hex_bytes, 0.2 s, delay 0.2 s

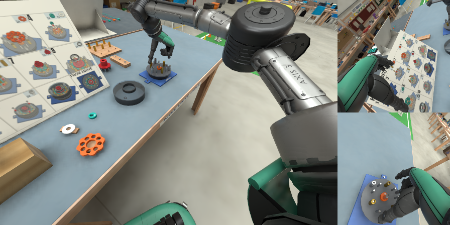R -7 278 575, -4 100 4, 76 1 65, 68, tips 18 -10 124, 15 104 124, 6 43 74, -10 41 66, -21 40 59. L -410 54 177, -2 98 18, 9 18 -98, 96, tips 15 12 123, 21 -106 124, 4 -106 125, -13 -107 122, -28 -104 102. Base. Head -26 35. Camera 1167, 9 75 65, 99 -12 0

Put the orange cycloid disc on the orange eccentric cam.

7EE7D57F07FB80A7B844E7FA82B8087F97EE804800800800800800800800800800800800800800800800000800800800800800800800800800800800800800800800800800800800800
